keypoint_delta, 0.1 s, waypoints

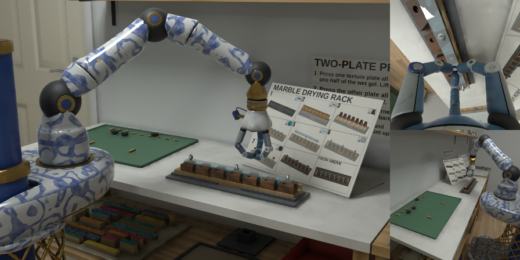R 173 500 1541, -1 100 0, 99 1 13, 10, tips 0 -13 132, 11 6 132, -11 6 132. Base. Camera 597, 0 26 97, 100 1 0

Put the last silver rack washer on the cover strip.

R579505436513500501493499498t500504498i496498497m504497497 B500500500
